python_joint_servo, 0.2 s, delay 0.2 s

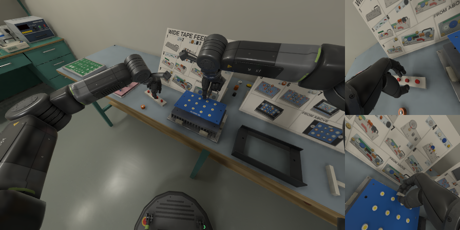R joints 115 25 -101 93 -104 92 -83, 561 -111 103, -13 4 -99, 84 -52 -14, 5, tips 14 37 124, 23 56 125, 6 58 125, -10 43 56, -22 42 51. L joints 89 34 -75 92 54 -74 50, 619 127 50, 0 0 -100, -99 13 0, 31, tips 15 -24 124, 24 -70 125, 6 -69 125, -10 -40 66, -21 -39 59. Torso joints 193. Base. Head 4 42. Camera 151 6 451, 63 5 -77, 7 -100 -1
right.servo_j([2.011, 0.441, -1.759, 1.620, -1.815, 1.600, -1.441])
right.gripper.move(0.005)
right.move_thumb(0.014, 0.037, 0.124)
right.move_index(0.023, 0.056, 0.125)
right.move_middle(0.006, 0.058, 0.125)
right.move_ring(-0.010, 0.043, 0.056)
right.move_little(-0.022, 0.042, 0.051)
left.servo_j([1.549, 0.600, -1.318, 1.603, 0.949, -1.299, 0.870])
left.gripper.move(0.031)
left.move_thumb(0.015, -0.024, 0.124)
left.move_index(0.024, -0.070, 0.125)
left.move_middle(0.006, -0.069, 0.125)
left.move_ring(-0.010, -0.040, 0.066)
left.move_little(-0.021, -0.039, 0.059)
torso.move(0.193)
base.move(0.000, 0.000, 0.000)
head.move(0.071, 0.732)

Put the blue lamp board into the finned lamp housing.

right.servo_j([2.004, 0.434, -1.763, 1.611, -1.813, 1.602, -1.447])
right.gripper.move(0.000)
right.move_thumb(0.017, 0.060, 0.114)
right.move_index(0.021, 0.044, 0.120)
right.move_middle(0.005, 0.050, 0.121)
right.move_ring(-0.011, 0.043, 0.056)
right.move_little(-0.021, 0.041, 0.051)
left.move_index(0.024, -0.069, 0.125)
left.move_middle(0.006, -0.070, 0.125)
left.move_ring(-0.011, -0.040, 0.066)
left.move_little(-0.021, -0.039, 0.060)
